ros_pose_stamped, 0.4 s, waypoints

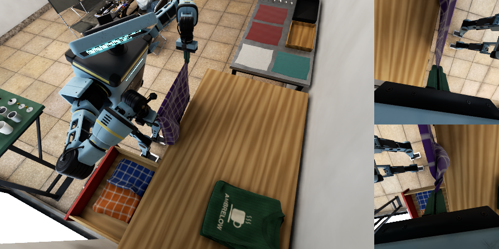R 344 -227 1087, 0 11 -99, 100 1 0, 2. L 345 235 1088, 1 -14 -99, -100 -1 -1, 2. Base. Camera 723 -565 1852, -24 45 -86, 92 38 -5
right_pose: {position: {x: 0.3439, y: -0.2269, z: 1.0873}, orientation: {x: -0.702, y: -0.710, z: -0.039, w: 0.040}}
right_gripper: {position: 0.0019}
left_pose: {position: {x: 0.3452, y: 0.2346, z: 1.0882}, orientation: {x: 0.708, y: -0.703, z: 0.054, w: 0.048}}
left_gripper: {position: 0.0021}
base: {forward: 0.0000, left: 0.0000, turn_left: 0.000}

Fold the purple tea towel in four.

right_pose: {position: {x: 0.3355, y: -0.2196, z: 1.1323}, orientation: {x: -0.701, y: -0.710, z: 0.042, w: -0.044}}
right_gripper: {position: 0.0003}
left_pose: {position: {x: 0.3426, y: 0.2357, z: 1.1122}, orientation: {x: 0.708, y: -0.702, z: 0.054, w: 0.048}}
left_gripper: {position: 0.0041}
